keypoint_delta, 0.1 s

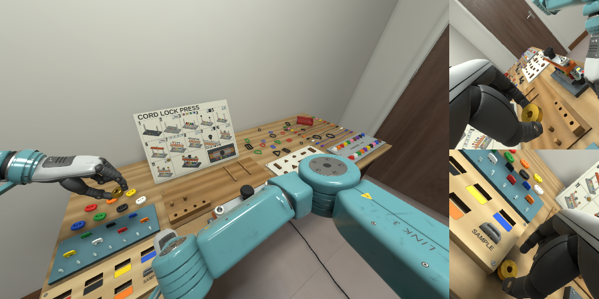R -133 456 148, 0 100 -1, -60 0 80, 27, tips 15 18 124, 16 76 125, 6 44 74. L -264 293 239, 34 93 15, -85 37 -38, 12, tips 15 -27 124, 16 -64 125, 7 -44 63. Base. Head 0 35. Camera 497, 0 58 81, 100 0 0

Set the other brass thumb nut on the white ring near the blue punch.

R501509500502500496497500504t500500500i500500500m500500500 L500500500510496504490505495t502482495i502518494m500500500 B500500500 E500501
